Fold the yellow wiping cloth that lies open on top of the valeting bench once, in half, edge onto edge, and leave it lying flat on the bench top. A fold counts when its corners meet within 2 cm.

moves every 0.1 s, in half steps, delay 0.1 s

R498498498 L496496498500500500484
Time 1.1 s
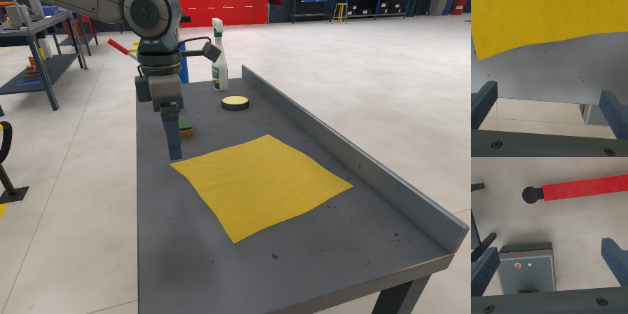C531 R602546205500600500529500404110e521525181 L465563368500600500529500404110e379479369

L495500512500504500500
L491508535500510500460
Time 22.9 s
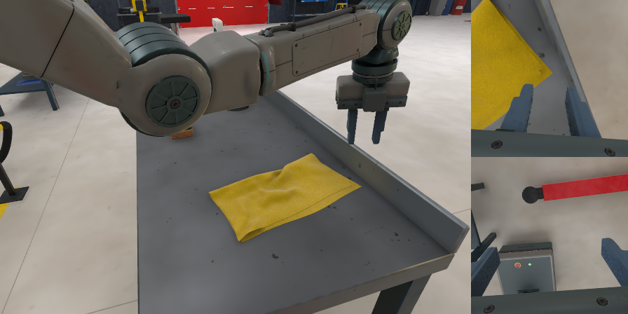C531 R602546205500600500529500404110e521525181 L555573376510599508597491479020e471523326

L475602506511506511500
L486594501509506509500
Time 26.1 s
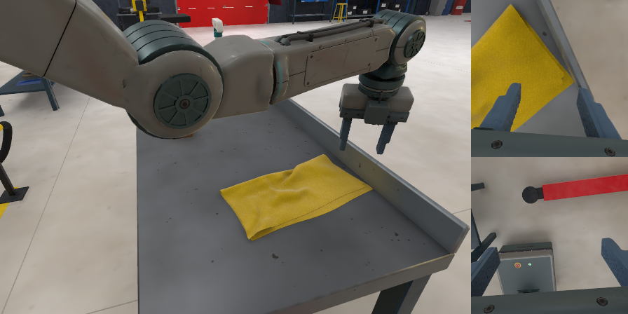C531 R602546205500600500529500404110e521525181 L558570375504599514597500475060e476520323

hold
L496486498
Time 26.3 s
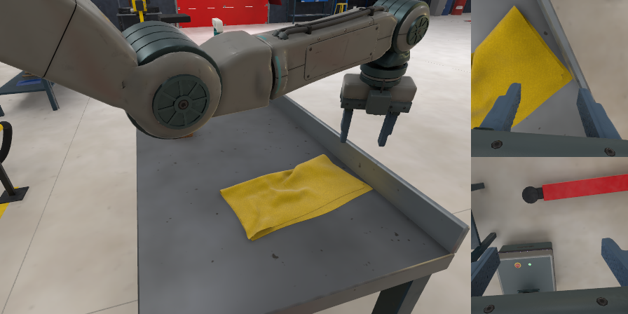C531 R602546205500600500529500404110e521525181 L558567375504599514597500475060e476521324

hold
hold
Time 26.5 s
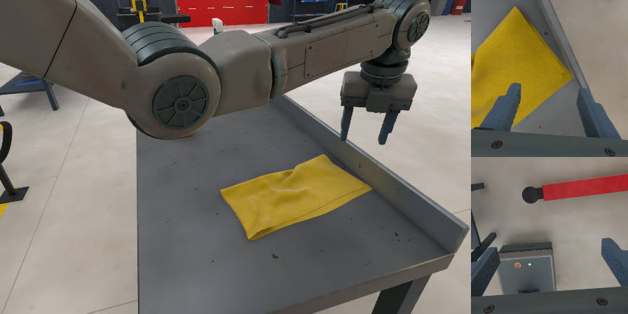C531 R602546205500600500529500404110e521525181 L558566375504599514597500475060e476521324

hold
L496504498500500500460
L496514498500502498460
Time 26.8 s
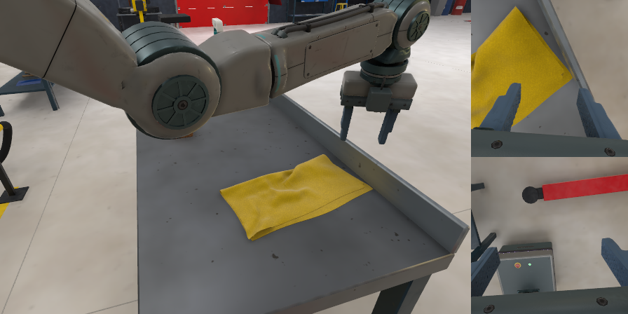C531 R602546205500600500529500404110e521525181 L558567375504599514597500475060e476521324

L494532496498502498460
L496548496498504496500
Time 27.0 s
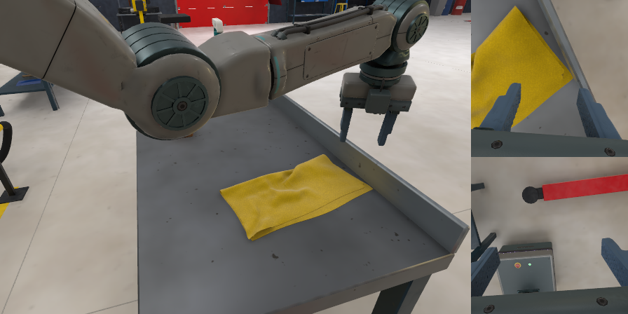C531 R602546205500600500529500404110e521525181 L558569375504599514597499475059e475521324

L502568496496506496460
L506586497496508496463
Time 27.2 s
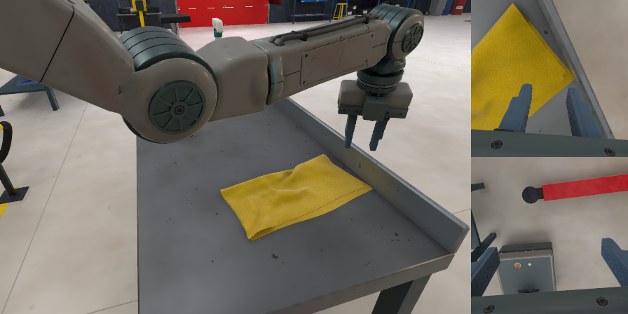C531 R602546205500600500529500404110e521525181 L558573375506599513596498473020e475522323

L510592497497510494500
L512586497
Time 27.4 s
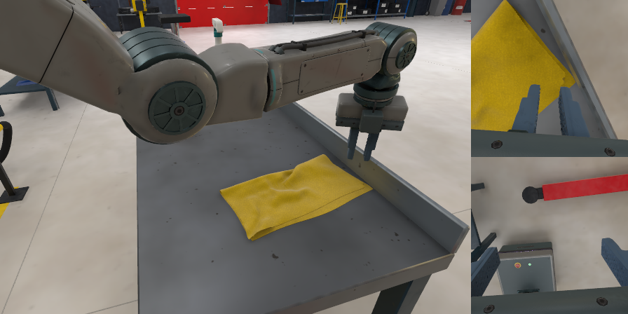C531 R602546205500600500529500404110e521525181 L559581375507599512596497471001e475521323

L510570499499508494500
L506556499498506496500
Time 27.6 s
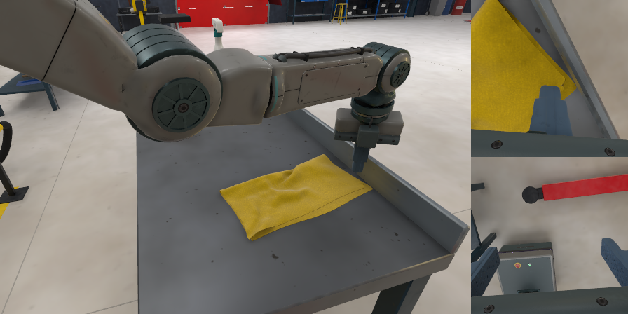C531 R602546205500600500529500404110e521525181 L560588375509599511595495469000e477520323

L502540498
L500526498
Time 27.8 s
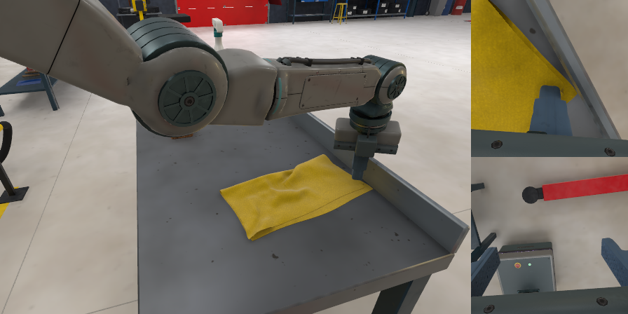C531 R602546205500600500529500404110e521525181 L560591375509599511595494468000e478519323

L498514498
hold
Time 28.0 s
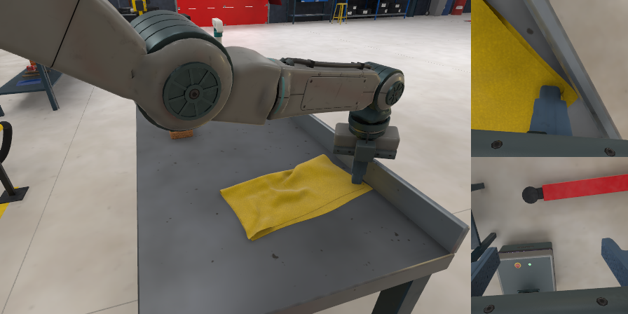C531 R602546205500600500529500404110e521525181 L561593375510599511594494468000e479517323

L496502498
hold
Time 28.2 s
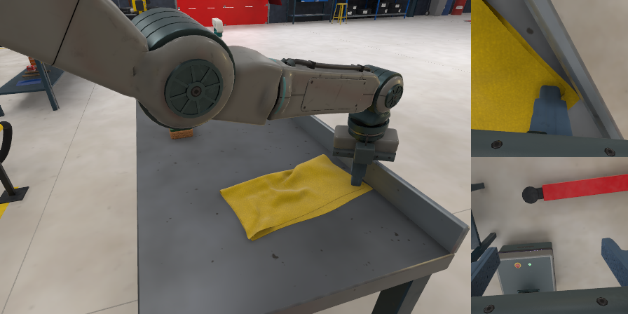C531 R602546205500600500529500404110e521525181 L561593375510599511594494468000e479517323

hold
L496496496
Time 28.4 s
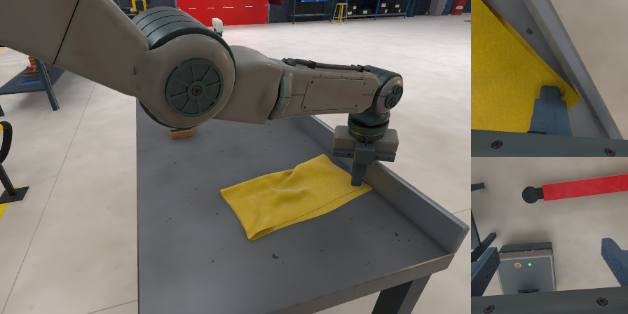C531 R602546205500600500529500404110e521525181 L561594375510599511594494468000e479517323

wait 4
L494496496
hold
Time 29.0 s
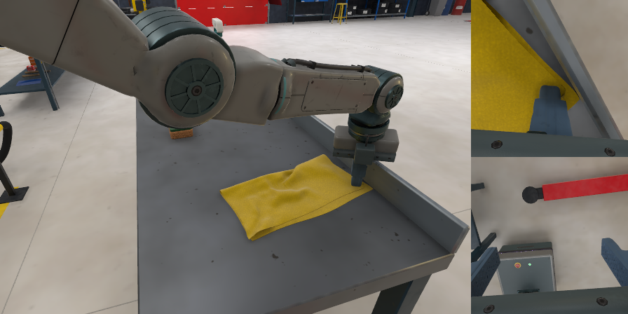C531 R602546205500600500529500404110e521525181 L561594375510599511594494468000e479517323

hold
hold
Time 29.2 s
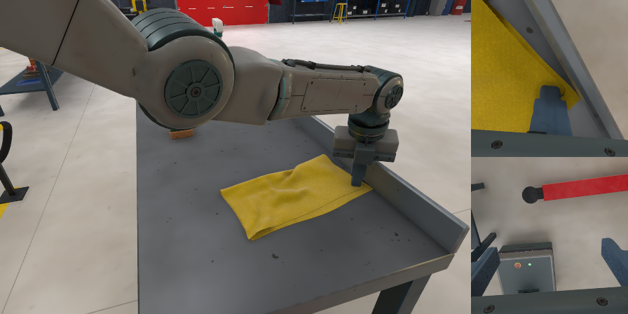C531 R602546205500600500529500404110e521525181 L560594375510599511594494468000e479518323

hold
L496496498500500500510
L496496498500500500507
hold
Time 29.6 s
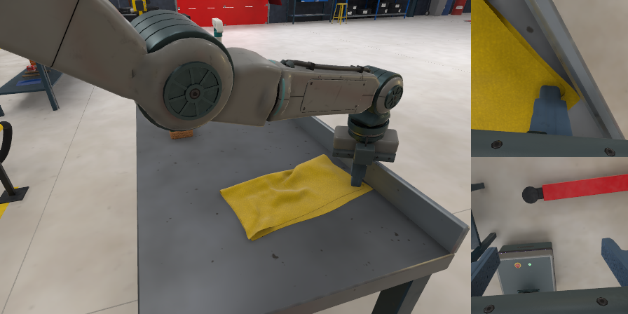C531 R602546205500600500529500404110e521525181 L560594375510599511594494468000e479518323

hold
hold
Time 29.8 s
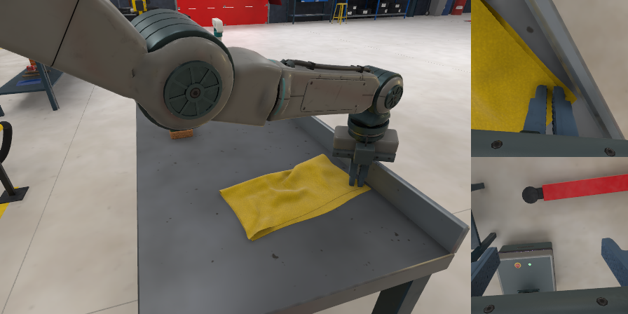C531 R602546205500600500529500404110e521525181 L560594375510599511594494468010e479518323

hold
L496498498500500500496
